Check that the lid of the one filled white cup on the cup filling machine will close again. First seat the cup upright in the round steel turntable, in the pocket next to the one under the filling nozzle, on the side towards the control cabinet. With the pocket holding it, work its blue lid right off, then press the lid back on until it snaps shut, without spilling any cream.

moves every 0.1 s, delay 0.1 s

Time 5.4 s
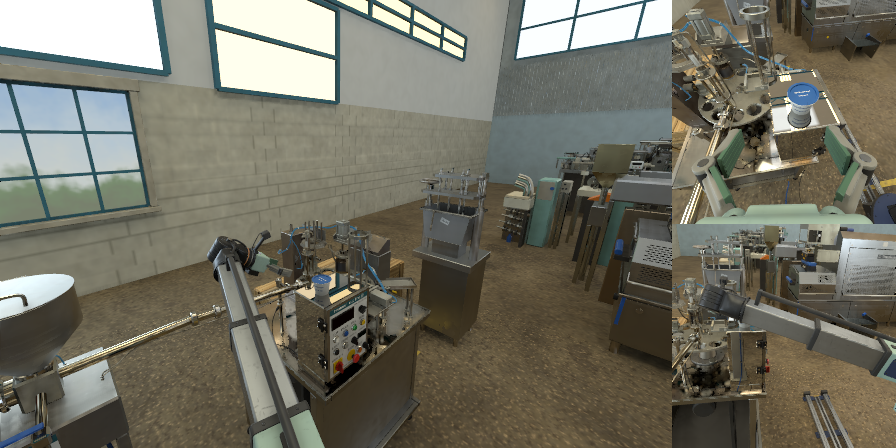C517 R450612482569550552560500420096e421590430

hold
hold
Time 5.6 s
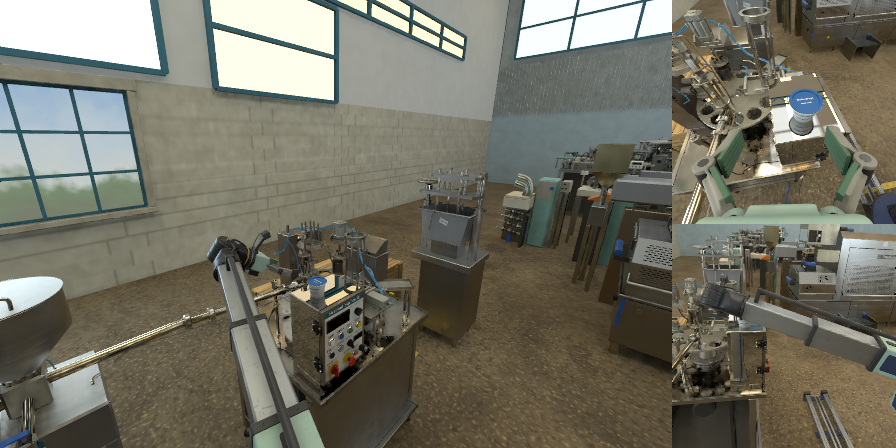C517 R450612482569550552560500420096e422590431

hold
hold
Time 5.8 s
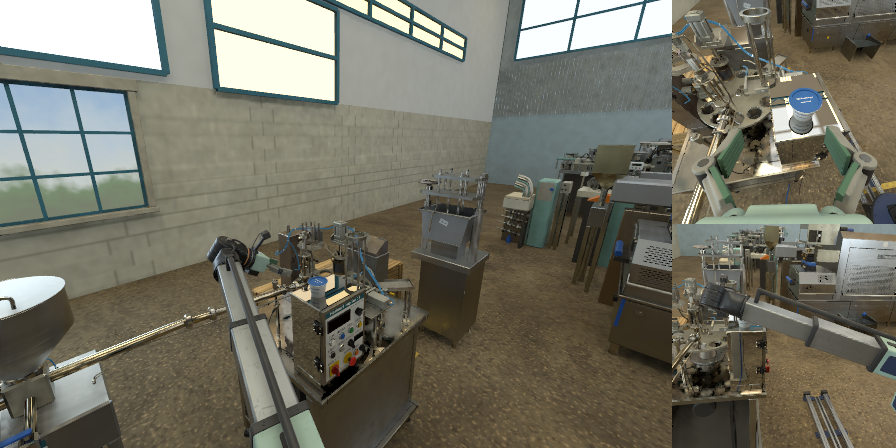C517 R450612482569550552560500420096e423590432

hold
hold
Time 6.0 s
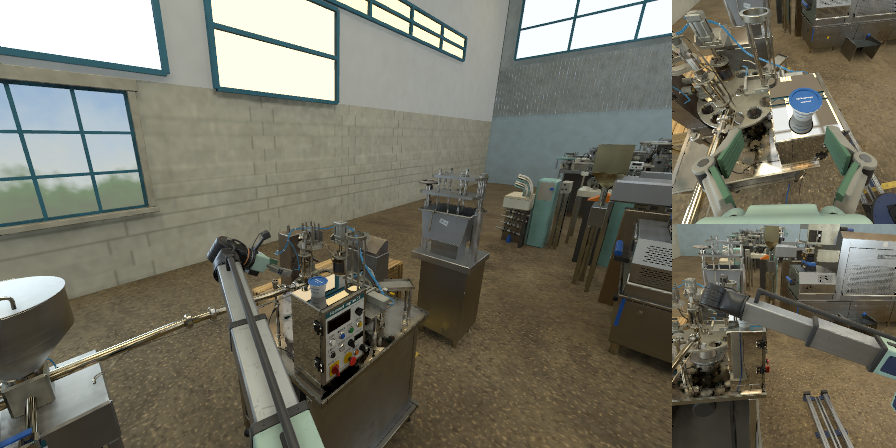C517 R450612482569550552560500420096e422590432

R507501501502501497496
R515502503503502494500
R526504505506504490500
